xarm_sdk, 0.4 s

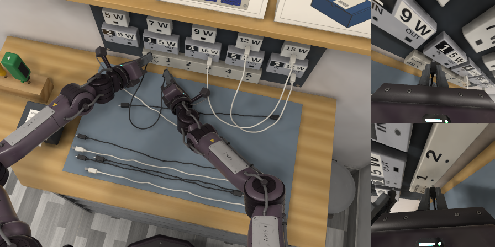R 720 108 92, 82 50 -29, -1 -50 -87, 13. L 718 176 182, 82 -37 -44, 0 -77 64, 13. Base. Camera 149 -68 1202, 35 7 -93, 21 -98 0
right.set_servo_cartesian([719.8, 108.0, 91.6, -108.6, -24.0, -51.1])
right.set_gripper_position(99)
left.set_servo_cartesian([718.4, 175.8, 182.4, 124.2, -38.8, 42.9])
left.set_gripper_position(99)
base.move(0.0, 0.0, 0.0)

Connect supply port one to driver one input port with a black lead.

right.set_servo_cartesian([731.8, 106.1, 92.9, -108.6, -24.0, -51.1])
right.set_gripper_position(0)
left.set_servo_cartesian([729.5, 175.6, 180.5, 124.3, -38.8, 42.9])
left.set_gripper_position(0)
